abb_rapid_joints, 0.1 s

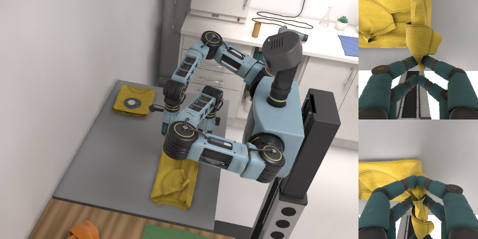R joints 107 24 -105 105 -76 79 -13, 416 -34 148, 0 0 -100, 1 -100 0, 0, tips 19 -7 128, 19 2 127, -19 10 130, -19 -8 129. L joints 101 11 -93 120 -82 83 19, 276 -38 148, 0 -1 -100, 1 -100 1, 1, tips 19 11 129, 19 -6 128, -19 -5 128, -19 4 128. Torso joints 711. Base. Camera 274 1063 1152, 8 -76 -64, -98 -18 10
T_ROB_R: MoveAbsJ [107.5,23.6,-104.7,104.7,-76.4,79.0,-12.8], vmax, fine, tool0;
T_ROB_R: g_MoveTo 0.0;
T_ROB_R: Set_thumb [18.8,-6.9,127.6];
T_ROB_R: Set_index [18.6,2.4,126.9];
T_ROB_R: Set_middle [-18.6,10.1,129.9];
T_ROB_R: Set_ring [-18.6,-8.2,128.6];
T_ROB_L: MoveAbsJ [100.6,10.9,-93.3,119.9,-81.9,83.2,18.5], vmax, fine, tool0;
T_ROB_L: g_MoveTo 1.0;
T_ROB_L: Set_thumb [18.9,11.3,129.3];
T_ROB_L: Set_index [18.6,-5.9,128.1];
T_ROB_L: Set_middle [-18.6,-4.8,127.9];
T_ROB_L: Set_ring [-18.6,4.5,128.1];
Set_torso [711.0];
Set_base [0.0,0.0,0.0];

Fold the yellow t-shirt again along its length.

T_ROB_R: MoveAbsJ [107.5,21.7,-103.9,103.3,-75.9,79.4,-12.3], vmax, fine, tool0;
T_ROB_R: Set_thumb [18.8,14.7,113.7];
T_ROB_R: Set_index [18.6,-28.3,100.4];
T_ROB_R: Set_middle [-18.6,-29.8,98.8];
T_ROB_R: Set_ring [-18.6,28.0,100.3];
T_ROB_L: MoveAbsJ [101.1,13.2,-92.8,121.8,-81.0,83.9,18.1], vmax, fine, tool0;
T_ROB_L: g_MoveTo 0.0;
T_ROB_L: Set_thumb [18.8,-15.6,112.4];
T_ROB_L: Set_index [18.6,29.7,99.2];
T_ROB_L: Set_middle [-18.6,28.9,100.0];
T_ROB_L: Set_ring [-18.6,-29.2,100.2];
Set_base [0.0,-0.1,0.0];
